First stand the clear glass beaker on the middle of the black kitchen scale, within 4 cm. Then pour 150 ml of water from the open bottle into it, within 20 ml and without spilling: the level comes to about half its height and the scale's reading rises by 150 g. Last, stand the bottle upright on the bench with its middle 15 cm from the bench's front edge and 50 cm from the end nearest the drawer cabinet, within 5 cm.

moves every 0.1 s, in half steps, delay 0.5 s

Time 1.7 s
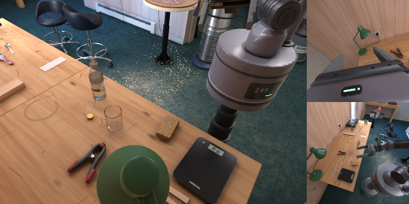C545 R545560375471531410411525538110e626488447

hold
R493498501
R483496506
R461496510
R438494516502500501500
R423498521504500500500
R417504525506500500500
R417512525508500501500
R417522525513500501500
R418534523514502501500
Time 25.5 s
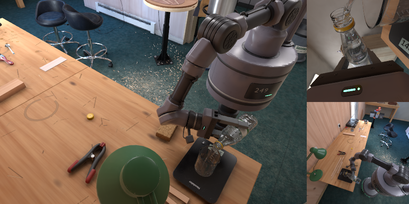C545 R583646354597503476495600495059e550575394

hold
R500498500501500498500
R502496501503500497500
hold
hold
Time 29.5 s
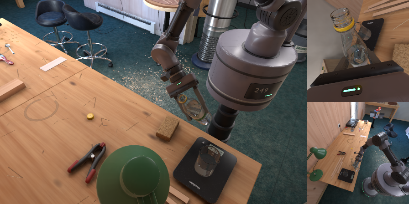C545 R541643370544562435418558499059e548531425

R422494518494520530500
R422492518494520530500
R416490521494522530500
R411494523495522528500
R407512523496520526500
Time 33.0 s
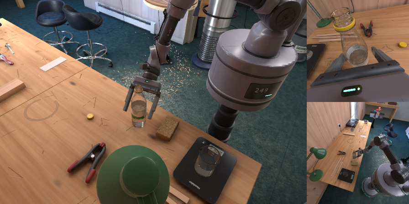C545 R487661383471559425407500536109e538547438

R515458543
R522446554
R524442559
R523442556
R520446553
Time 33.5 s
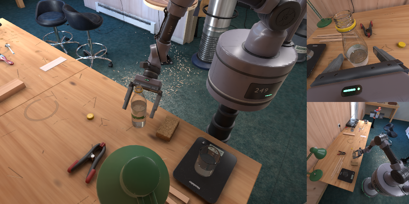C545 R488658386470559425407500537110e539544440

R517456543
R512472529
R507486516
R502494505
hold
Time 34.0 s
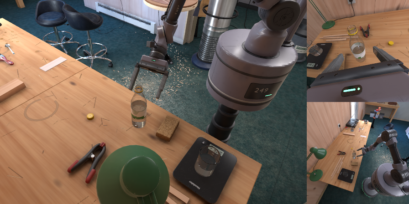C545 R493644400470559425407499537110e545532449

hold
hold
hold
hold
hold
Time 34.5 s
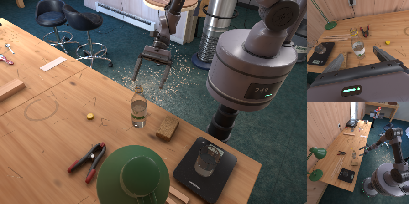C545 R496638406470559425407500537110e549525454

hold
hold
hold
hold
hold
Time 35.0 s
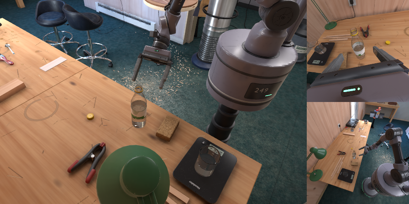C545 R496638406471559425407500536110e549525454

hold
hold
hold
hold
hold
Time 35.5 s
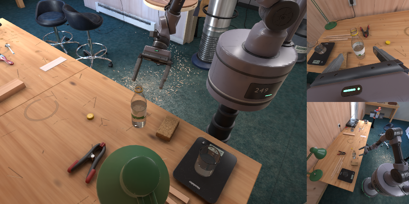C545 R496638406471559425407500536110e549525454

hold
hold
hold
hold
hold
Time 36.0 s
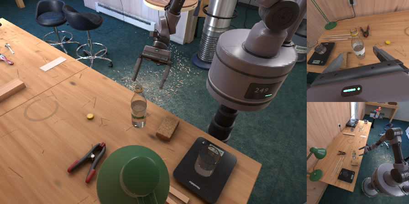C545 R496638406471559425407500536110e549525454

done
